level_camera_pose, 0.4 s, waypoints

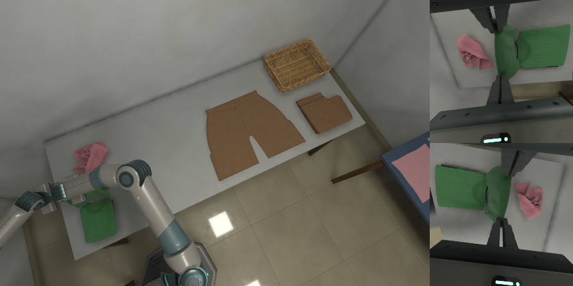R -605 1269 207, -8 97 23, -31 -25 92, 8. L -729 1269 165, -8 97 24, 36 25 -90, 3. Base. Camera 1519, 3 94 33, 100 -3 0
R349817302492597523469475592008 L318817291492597524536525410003 B500500500

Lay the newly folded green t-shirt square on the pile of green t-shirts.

R359839270482584551473446580004 L329839260482584552532555423001
